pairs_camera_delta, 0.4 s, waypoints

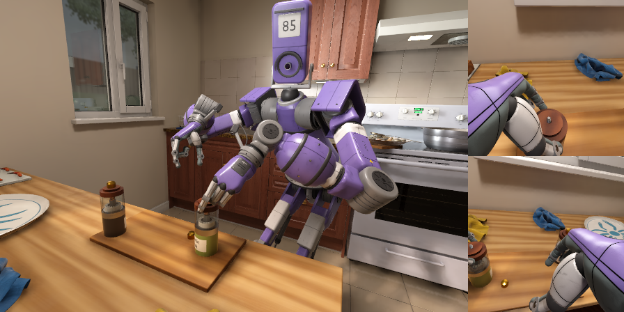R -140 21 705, 19 97 -13, -81 8 -58, 37, tips 15 11 124, 15 83 126, 7 43 74, -10 40 66. L -63 112 545, -55 77 33, 29 -20 94, 36, tips 15 -11 124, 15 -79 125, 6 -45 63, -11 -43 56. Base. Camera 368, 3 -98 -21

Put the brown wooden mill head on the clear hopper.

R: position x=+11 y=+71 z=-54 rotation rx=+9.2 ry=-12.6 rz=+6.8 grip=-7 thumb thumb_x=+0 thumb_y=+6 thumb_z=+0 index index_x=+0 index_y=-8 index_z=+0 middle middle_x=-1 middle_y=+0 middle_z=+0 ring ring_x=+0 ring_y=-1 ring_z=+0 | L: position x=+3 y=-4 z=-2 rotation rx=+0.7 ry=+0.2 rz=+2.4 grip=+11 thumb thumb_x=+0 thumb_y=+9 thumb_z=+0 index index_x=+0 index_y=-11 index_z=+0 middle middle_x=+0 middle_y=+1 middle_z=+5 ring ring_x=+0 ring_y=+1 ring_z=+4 | base forward=+0 left=+0 turn_left=+0.0
